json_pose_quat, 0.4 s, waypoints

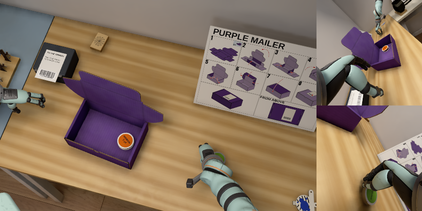R 530 -315 33, 4 -8 -100, 89 45 0, 1, tips 12 32 105, 18 45 106, 4 46 106. L 474 242 172, 7 -12 -99, -52 84 -14, 65, tips 13 0 104, 17 -78 105, 3 -78 105. Base. Camera 132 -304 1346, 37 14 -92, 32 -95 -1
{"right": {"position": [0.530, -0.315, 0.033], "rotation": [0.038, 0.523, 0.851, -0.024], "gripper": 0.001, "thumb": [0.012, 0.032, 0.105], "index": [0.018, 0.045, 0.106], "middle": [0.004, 0.046, 0.106]}, "left": {"position": [0.474, 0.242, 0.172], "rotation": [0.017, -0.273, 0.959, -0.068], "gripper": 0.065, "thumb": [0.013, 0.000, 0.104], "index": [0.017, -0.078, 0.105], "middle": [0.003, -0.078, 0.105]}, "base": [0.000, 0.000, 0.000]}

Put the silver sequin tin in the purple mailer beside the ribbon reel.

{"right": {"position": [0.532, -0.322, 0.038], "rotation": [0.035, 0.523, 0.851, -0.023], "gripper": 0.074, "thumb": [0.012, -0.005, 0.105], "index": [0.018, 0.084, 0.106], "middle": [0.004, 0.084, 0.105]}, "left": {"thumb": [0.013, -0.001, 0.105]}}
